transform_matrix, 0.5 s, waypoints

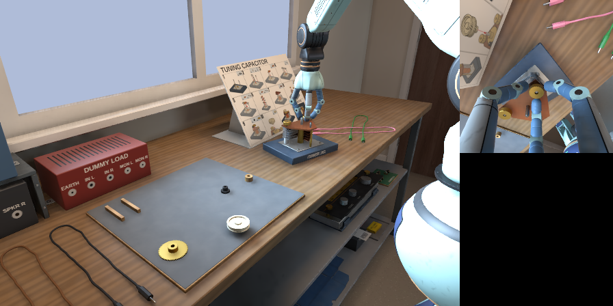R 476 -268 911, 0 0 -100, -100 -8 0, 30, tips 0 -23 147, 20 12 146, -19 11 146. Base. Camera -57 641 1234, 64 -65 -40, -72 -69 -3
matrix: 0.078 -0.997 -0.001 0.476 -0.997 -0.078 0.001 -0.268 -0.001 0.001 -1.000 0.911; gripper: 0.030; thumb: 0.000 -0.023 0.147; index: 0.020 0.012 0.146; middle: -0.019 0.011 0.146
base: 0.000 0.000 0.000

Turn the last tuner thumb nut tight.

matrix: 0.446 -0.895 -0.001 0.476 -0.895 -0.446 0.000 -0.268 -0.001 0.001 -1.000 0.917; gripper: 0.032; index: 0.020 0.011 0.146; middle: -0.021 0.012 0.147
